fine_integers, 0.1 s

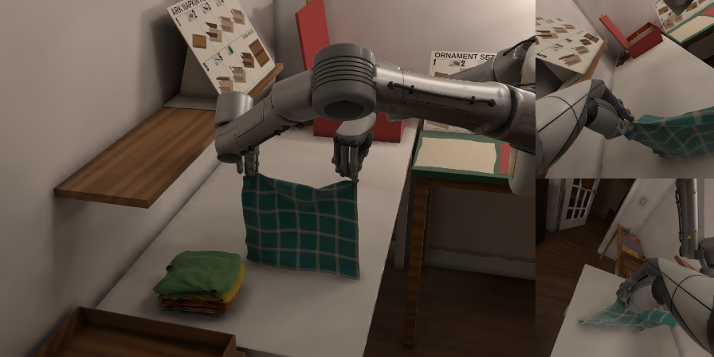R 456 153 268, 2 10 -99, 24 96 11, 0, tips 21 61 127, 27 65 137, 6 49 130, -11 53 131. L 701 178 256, 3 -10 -99, -36 93 -10, 0, tips 17 -41 135, 25 -54 136, 7 -51 136, -11 -51 132. Base. Camera 125 1362 888, 37 -82 -45, -92 -39 -4
45603,15272,26829,3835,31034,1655,0,2085,6087,12724,2662,6533,13738,645,4853,13047,-1116,5265,13150,70127,17781,25595,-5666,30740,-1588,0,1689,-4094,13490,2547,-5355,13556,657,-5084,13563,-1131,-5096,13154,0,0,0

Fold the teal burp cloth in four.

45815,13119,24560,4257,30963,1388,0,2194,8014,11478,2060,3531,12408,589,4748,12987,-1117,5260,13151,70357,15660,23420,-5295,30771,-1420,42,2238,-8415,11144,1814,-2841,12218,509,-3863,12825,-1132,-5091,13155,0,1,3
